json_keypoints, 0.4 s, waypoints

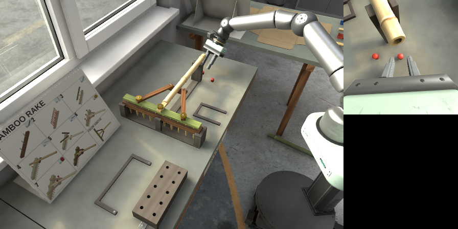R 469 -520 45, 49 35 -80, 59 -81 0, 31. Camera 743 625 878, -6 -69 -72, -100 8 0
{"arm": {"points": [410.2, -562.5, 141.0, 453.5, -499.5, 45.0, 483.8, -541.0, 45.2]}}

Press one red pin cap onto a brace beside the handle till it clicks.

{"arm": {"points": [424.8, -549.9, 117.4, 468.0, -486.8, 21.4, 498.3, -528.2, 21.5]}}
